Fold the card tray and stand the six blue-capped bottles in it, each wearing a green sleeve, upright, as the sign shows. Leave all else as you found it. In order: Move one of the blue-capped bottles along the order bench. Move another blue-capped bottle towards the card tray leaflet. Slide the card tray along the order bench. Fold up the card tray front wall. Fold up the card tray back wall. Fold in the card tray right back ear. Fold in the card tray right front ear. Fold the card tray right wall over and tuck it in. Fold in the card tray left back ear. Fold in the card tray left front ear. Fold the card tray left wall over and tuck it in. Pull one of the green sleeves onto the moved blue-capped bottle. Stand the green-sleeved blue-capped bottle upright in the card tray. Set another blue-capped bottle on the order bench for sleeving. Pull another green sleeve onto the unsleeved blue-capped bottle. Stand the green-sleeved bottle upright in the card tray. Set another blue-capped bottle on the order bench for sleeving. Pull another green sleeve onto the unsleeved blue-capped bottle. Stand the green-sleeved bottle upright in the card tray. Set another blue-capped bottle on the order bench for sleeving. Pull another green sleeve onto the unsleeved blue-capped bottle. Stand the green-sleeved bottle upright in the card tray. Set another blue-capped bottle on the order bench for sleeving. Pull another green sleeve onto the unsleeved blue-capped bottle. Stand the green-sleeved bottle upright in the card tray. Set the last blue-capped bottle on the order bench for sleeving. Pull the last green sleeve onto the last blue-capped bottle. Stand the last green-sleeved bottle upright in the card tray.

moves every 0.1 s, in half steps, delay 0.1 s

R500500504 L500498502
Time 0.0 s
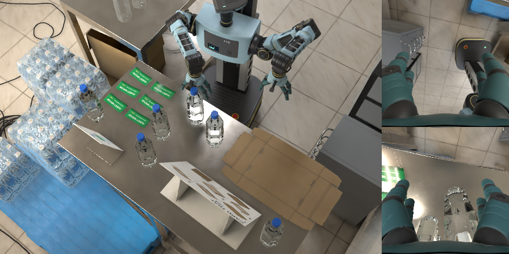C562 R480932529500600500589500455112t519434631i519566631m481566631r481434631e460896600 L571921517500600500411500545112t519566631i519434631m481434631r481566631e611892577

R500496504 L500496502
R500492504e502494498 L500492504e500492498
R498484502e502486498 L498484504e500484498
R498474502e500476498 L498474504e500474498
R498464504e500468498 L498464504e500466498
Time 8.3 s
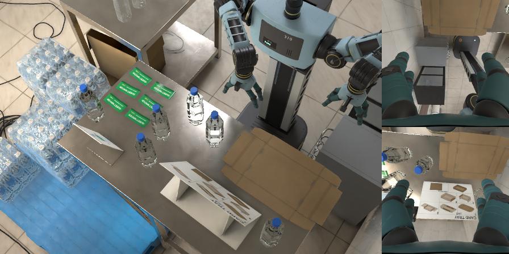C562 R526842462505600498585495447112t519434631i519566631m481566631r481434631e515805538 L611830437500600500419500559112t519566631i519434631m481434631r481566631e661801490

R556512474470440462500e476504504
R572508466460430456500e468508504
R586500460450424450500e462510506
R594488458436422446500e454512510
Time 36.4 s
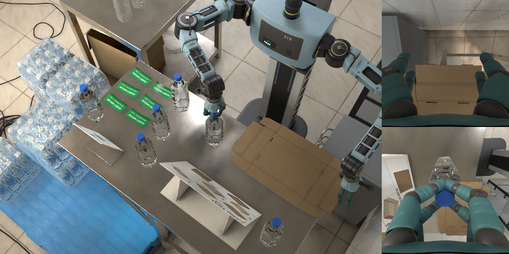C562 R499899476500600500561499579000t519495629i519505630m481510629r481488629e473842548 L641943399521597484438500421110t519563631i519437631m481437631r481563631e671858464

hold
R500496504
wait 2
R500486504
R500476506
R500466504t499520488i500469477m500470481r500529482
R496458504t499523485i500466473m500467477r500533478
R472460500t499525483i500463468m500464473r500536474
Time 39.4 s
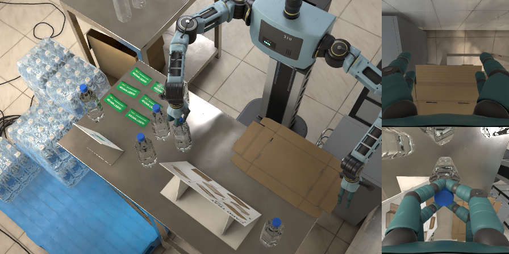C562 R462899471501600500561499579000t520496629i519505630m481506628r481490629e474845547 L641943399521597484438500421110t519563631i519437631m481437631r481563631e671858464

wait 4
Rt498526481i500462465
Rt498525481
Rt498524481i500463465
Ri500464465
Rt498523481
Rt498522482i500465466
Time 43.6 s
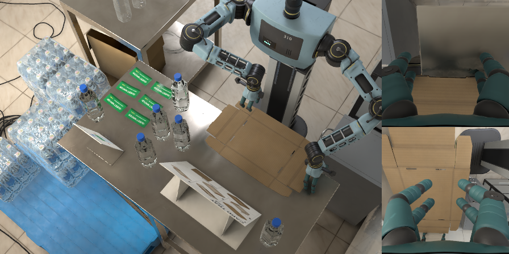C562 R543926503497600498561503579040t519472631i519528631m481528631r481472631e479851539 L611960422521597484438500421110t519563631i519437631m481437631r481563631e660866457

R546608536 L482454500502500504500t500488500i500511500m500512500r500487500
R550598534488498508500 L454450506506500506500t500489500i500511500m500512500r500488500
R566592536470498524500 L426450512508500510500t500489500i500510500m500511500r500489500
R588588538450498540500 L402456516510500512500t500489500i500510500m500511500r500488500e454498474
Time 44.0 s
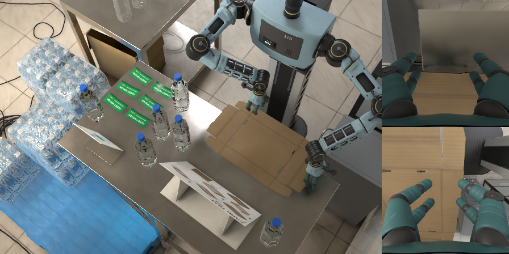C562 R550944508497600497561504579040t519472631i519528631m481528631r481472631e485860534 L610954421519597485438500421088t519552631i519447632m481448631r481552631e661865458

R604584538436498548500e678610436 L384460518512500514500t500489500i500510500m500511500r500488500
R600566532436500544500e670620464 L374462520512500514500t500489500i500510500m500511500r500489500
R572538522452500528500e620592490 L368464522512500516500t500489500i500510500m500511500r500488500
R540516514 L366466524512500516500t500490500i500511500m500512500r500489500
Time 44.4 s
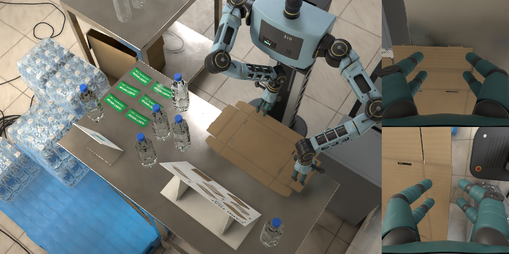C562 R563958513475592472555538574040t519471631i519528631m481528631r481472631e508874524 L593948423513599491438501421064t519538632i519458632m481460631r481539631e653865453

R514504508 L368472524510500516500t500495500i500511500m500505500r500495500
L378476520510500514500t500497500i500505500m500505500r500496500
L394480518508500512500t500498499i500502499
L420484514508500510500t500494498i500506498m500508498r500492498
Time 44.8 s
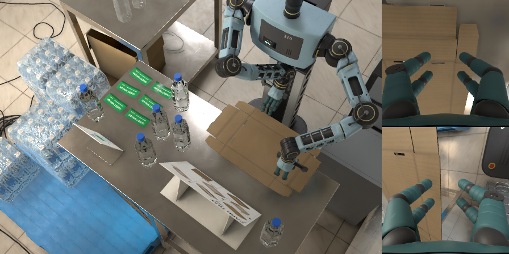C562 R568959514470587461553550568040t519471631i519528631m481528631r481472631e516881524 L571943427504600498438501421043t519529632i519470632m481470631r481529631e637867449

L450490512t500499500i500502500m500501500r500499500
Li500501500
hold
Lt500501500m500499500
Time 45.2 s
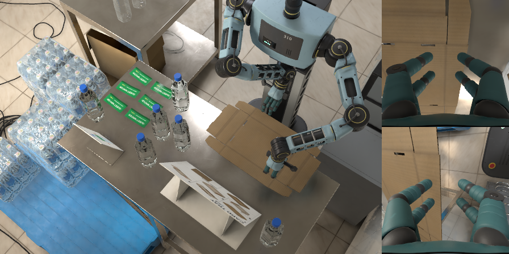C562 R568959514470587460553550568040t519471631i519528631m481528631r481472631e516881524 L563942428501600500439501421039t519527631i519472631m481473631r481527631e633867448

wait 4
R500500502 L498496504
hold
hold
R500500502
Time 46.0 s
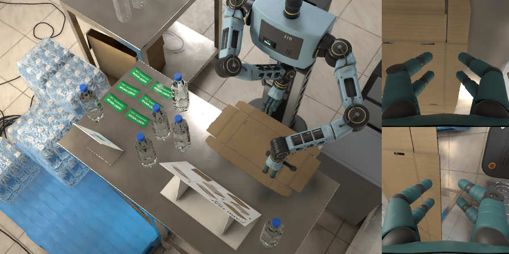C562 R568960514470587461553550569040t519471631i519528631m481528631r481472631e516881524 L562942428500600500438501421040t519528631i519472631m481472631r481528631e633867448

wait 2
Re496508504
Re488522512
Re482536522 Lt500499500i500501500m500501500r500498500
R510494482498500502500e488548528 L488492508t500490500i500510500m500505500r500494500
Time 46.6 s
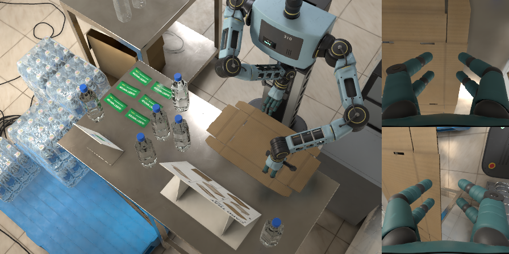C562 R568960514470587461553550569040t519471631i519528631m481528631r481472631e516882524 L562942428500600500438501421040t519528631i519472631m481472631r481528631e633867448

R528488452496502502500e510542522 L472482516498502500500t500495500i500505500
R542490426496504504500e532538516 L448482526t500495500i500505500m500505500r500494500
R550500412494506504500e550540514 L426490536t500496500i500504500m500505500r500495500
R542508428e548536514 L410508544500502500500i500504500m500505500r500496500
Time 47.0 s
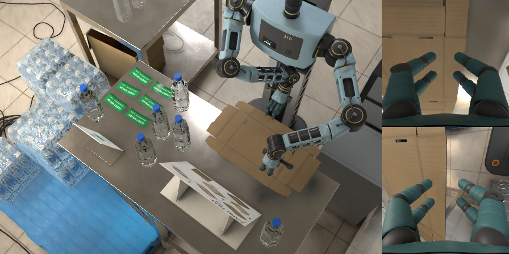C562 R572958507468586460553551567040t519471631i519528631m481528631r481472631e516888528 L557940430500600500438500422027t519521631i519478631m481477631r481521631e631867448

R526508454e532526510 L400526548500504500500t500497499i500505499m500505499r500494499
L404546546t500491497i500514495m500514495r500485495
L416566542t500500501i500501500m500501500r500499500
L438576532498502502500t500502501r500504501
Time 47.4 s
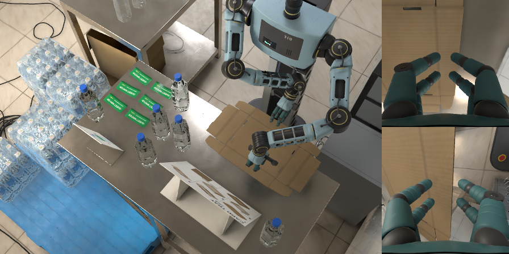C562 R576960499466585460554553566040t519471631i519528631m481528631r481472631e522893530 L543944436501600501437501423010t519514629i519487629m481486629r481512629e617870449

L460580522498502502500i500494502r500507502
L480572514
L492558506
L498542504
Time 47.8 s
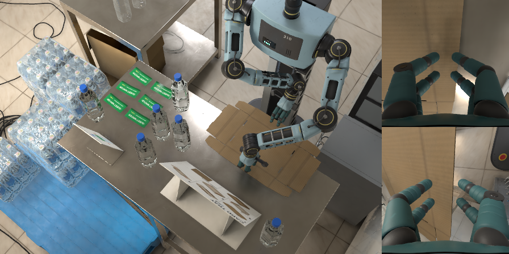C562 R577960499466585459554553566040t519471631i519528631m481528631r481472631e522893530 L536956440501600500436501423019t519518631i519483631m481482631r481517631e607876452

L500526502
L500516502
L500510502
R498506502 L502510502
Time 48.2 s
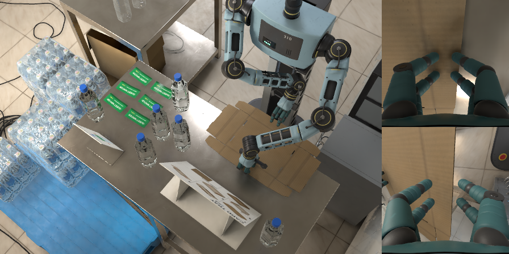C562 R577960499466585459554553566040t519471631i519528631m481528631r481472631e522893530 L536960440500600500436500423019t519517631i519482631m481482631r481517631e606878454

R498518498e502514510
R494522494e500512510 Lt500501500
R490516490e498502502 Lr500501501
R484508484e492492496 Lt500501501r500502501
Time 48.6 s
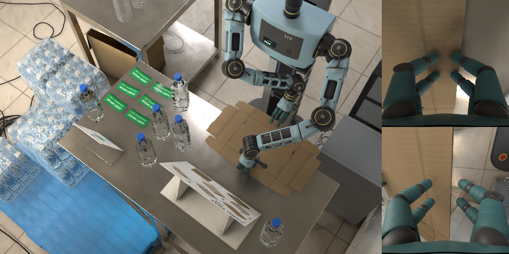C562 R576962498466585459554553566040t519471631i519528631m481528631r481472631e522894531 L536960440500600500436500423019t519517631i519482631m481482631r481517631e606878454

R482502482 Lm500500501
R484492484502500498500
R488478488504500496500 Lt500502501i500499501
R490460492510500492500
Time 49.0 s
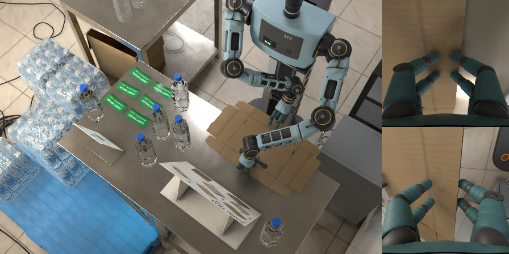C562 R574962496467585459554552566040t519471631i519528631m481528631r481472631e521893530 L536960440500600500436500423019t519517631i519482631m481482631r481517631e606878454

R492440492514500488500 Lm500499501
R488424488522500482500 Lr500502501
R484408484528500476500
R478398476534500472500 Lr500503501
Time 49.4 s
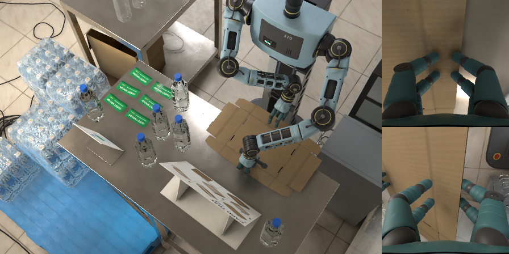C562 R573953494473590467557543570041t519471631i519529631m481529631r481472631e516890529 L536960440500600500436500423019t519518631i519482631m481483631r481518631e606878454

R474390470534500472500m500499499 Li500499500
R466384460532500474500m500498499
R460380454528500476500i500498499 Lm500498501
R452380444522500480500i500497499
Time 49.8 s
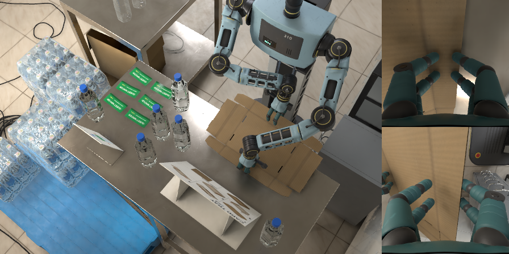C562 R569937490486598484562521575042t519471631i519530631m481530631r481472631e507885529 L536960440500600500436500423019t519518631i519482631m481483631r481518631e606878454

R444384436518500484500m500497499
R442394432514500488500m500497500e474428482 Lt500502500
R440404432m500497500e478424482 Lm500497501
R452426444i500497500
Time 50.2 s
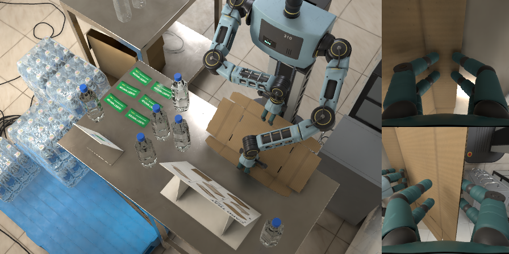C562 R562920481495600494563508577041t519471631i519529631m481529631r481472631e503877527 L536960440500600500436500423020t519518631i519482631m481483631r481518631e606878454

R468454466
hold
R494492496
Ri500499500 Lt500501501
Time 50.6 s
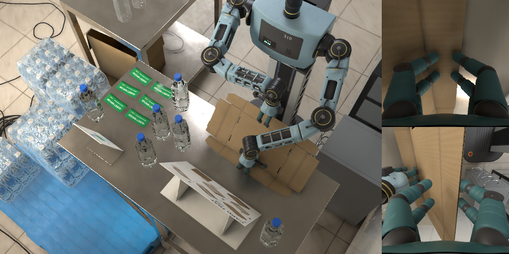C562 R557912475496600495563507577039t519471631i519527631m481527631r481472631e501869525 L536960440500600500436500423020t519518631i519482631m481483631r481518631e606878454

R498498500
Li500498501m500497502
hold
Rm500499500 Lm500496502r500503502
R510516514i500500499
R528542536 Lr500503501
R546572558496500502500 Lt500501500
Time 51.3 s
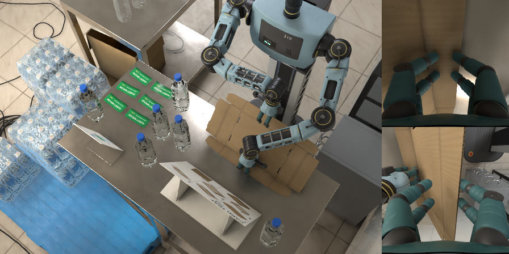C562 R557913475495600495563507577040t519471631i519527631m481527631r481472631e501869525 L536960440500600500436500423020t519518631i519482631m481482631r481518631e606878454

R558596572492500508500 Lr500504501
R560610572486500512500i500500501m500499500
R556618568482500516500m500499500 Li500499501
R548618560476500518500m500500499 Lm500496501
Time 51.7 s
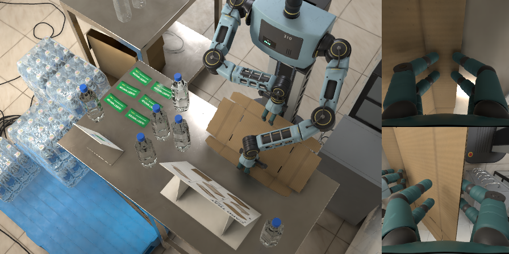C562 R566928485491599490563514576040t519471631i519528631m481528631r481472631e504878527 L536960440500600500436500423021t519519631i519482631m481482631r481518631e606878454

R540618552470498522500m500500499
R532616542466498526500m500501500
R526614534462498530500 Lt500499500
R518610522464500528500e568550508 Lt500499500i500499500m500496501
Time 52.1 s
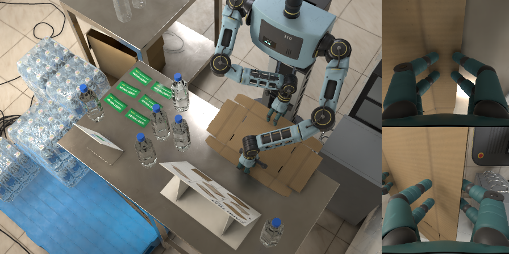C562 R571944492480595477561530574040t519471631i519528631m481528630r481472631e509883527 L536960440500600500436500423021t519519631i519482631m481482631r481518631e606878454

R510606512468500524500e560564524
R504584506478500518500e542562532 Lm500496501
R500554504 Lr500505501
L502500502
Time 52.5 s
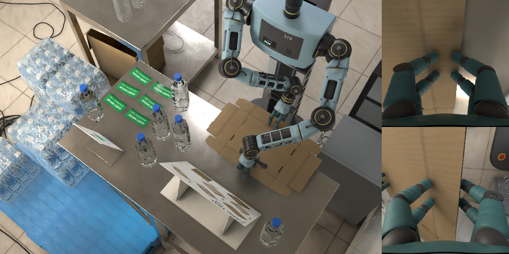C562 R573960494467586461555551566040t519471631i519528631m481529631r481472631e519891529 L536960440500600500436500423021t519518631i519481631m481482631r481517631e606878454

L504484504
L506466504i500501500
L508450504t500502500i500499500r500505501
L520450516t500505500i500496500m500497499r500509500
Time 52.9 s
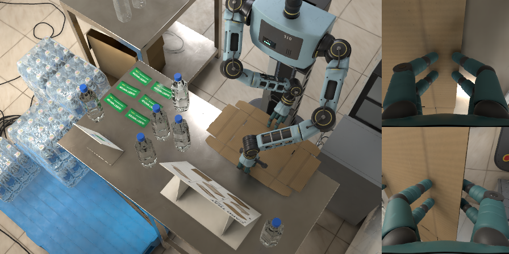C562 R573964494466585459554553565040t519471631i519528631m481529631r481472631e521894531 L536958440500600500436500423020t519518631i519481631m481479632r481520631e607878453

L538458532t500505500m500498499r500504500
L560474550r500500499
L580492564
L584514568
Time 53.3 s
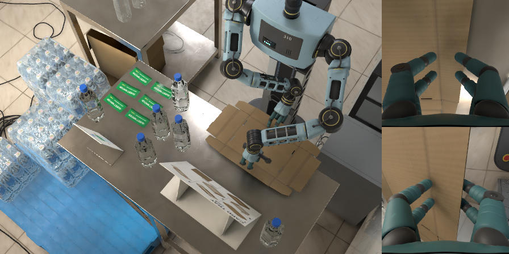C562 R573964494466585459554553565040t519471631i519528631m481529631r481472631e521894531 L542951444500600499436499423029t519523631i519478631m481477631r481525631e617874450

L576534562
L554544546r500499500
L532546528
L514538514
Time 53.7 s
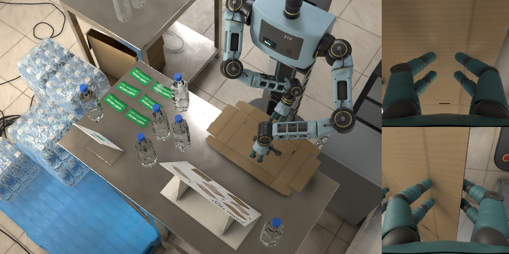C562 R573964494466585459554553565040t519471631i519528631m481529631r481472631e520894531 L552955452500600499436499423030t519523631i519477631m481477631r481524631e624875450

L504528506
L502520504
L500516504
R502492504
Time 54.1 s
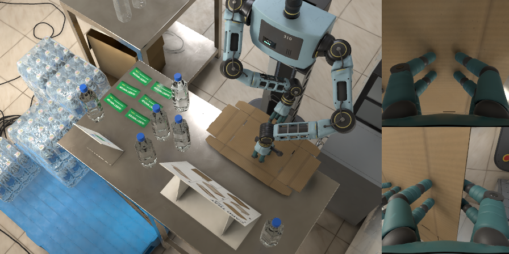C562 R573964494466585459554553565040t519471631i519528631m481529631r481472631e520894531 L554960453500600500436500423029t519523631i519477631m481477631r481523631e625877451

R502480506
R500466502502500498500 Li500499500
R498456500504500496500t500502500i500498500m500499500r500501500
R494450492508500492500t500504499i500495499m500496500r500504500
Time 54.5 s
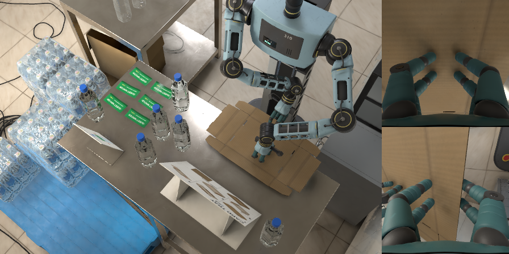C562 R573961495466585459554553566041t519472631i519529632m481529631r481472631e519893530 L554960454500600499436499423029t519523631i519477631m481477631r481523631e625877451

R488448488514500488500t500509497i500485496m500486497r500512497 Lr500500501
R482450480516500486500t500516495i500473491m500474492r500524492 Lm500500501
R474454472518500484500t500522491i500461482m500462483r500534484 Li500498501
R466462462518500484500r500526487 L500518502m500499502
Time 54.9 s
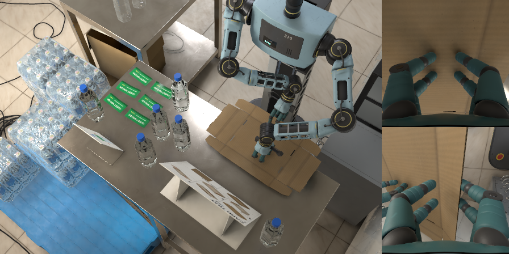C562 R573954494471589464556546569025t519481629i519522630m481523630r481483628e515891530 L554960454500600500436500423029t519523631i519478630m481478630r481524631e625877451

R462470456516500486500t500505498i500482491m500483492r500509496 Lm500498502r500498500e494500500
R462478454t500484509i500514506m500513506r500480509 Li500496502
R462488454506500496500t500481509i500516506m500515506r500477509
R464496456t500486506i500516505m500516505r500479507 Li500496502m500497502r500497500
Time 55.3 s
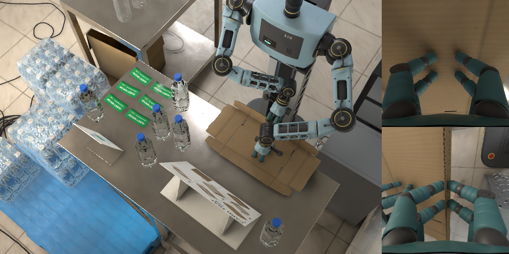C562 R568950489477593472559536572005t519490626i519511628m481512628r481493626e509888530 L554960454500600500436500423028t519523631i519479630m481479630r481524631e625877450

R466504460t500497501i500507502m500507502r500493502 Li500497501
R470512464t500502499m500501501r500502499 Li500496501
R474516470i500497500m500496500 Lt500501500m500497501
R480516478i500494499m500493499 Lm500496501
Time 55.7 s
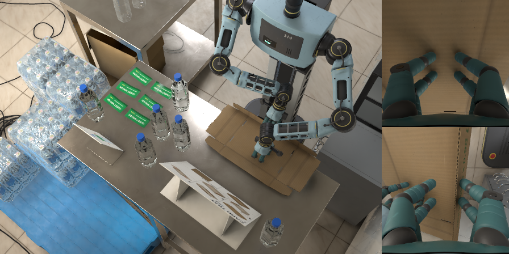C562 R563949482478594474559534573035t519479631i519530633m481531633r481477632e507886530 L554960454499600500436499423028t519522631i519478631m481478631r481524631e624877450

Ri500492499m500491499 Lm500496501
Ri500491499m500490499 Lm500496502
Ri500491498m500490498
Ri500491498m500489498 Lt500501501
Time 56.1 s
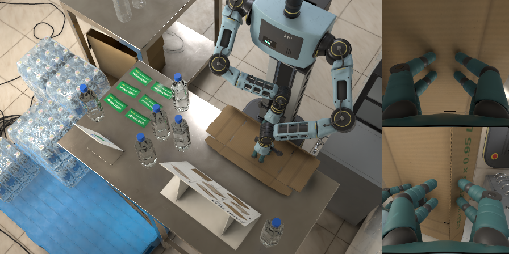C562 R562951480478594474559534573032t519479631i519527633m481528633r481479631e507886530 L554960453499600500436499423029t519523631i519477631m481478631r481523631e624877450

R494502498i500490498m500489498
Ri500490498m500488497 Li500496502
Ri500490498m500488497 Li500496501
Rm500489497 Lt500501500m500495501
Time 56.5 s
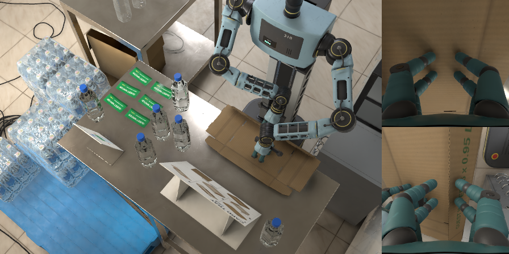C562 R562951480478594474559534573027t519480631i519523632m481524632r481479631e507886530 L554960454499600500436499423030t519523631i519477631m481478631r481523631e624877450

Ri500493498
Ri500494498
Lr500498500
Rt500499500i500496499m500494498
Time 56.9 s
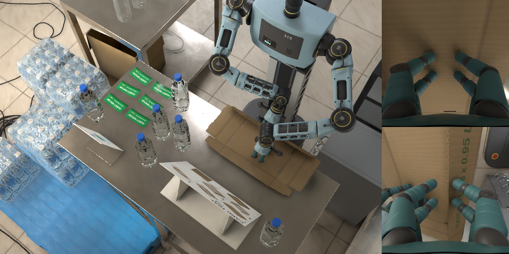C562 R562951480478594474559534573023t519480631i519518631m481519631r481479631e507886530 L554960453499600500436499423030t519523631i519477631m481477631r481523631e624877450

R504492516t500496500i500501499m500498498r500497500
R518476544i500502499m500499498
R520460556506500494500i500503500m500500499 Lt500502500
R510448548518498484500i500504500m500501500 Lm500495501
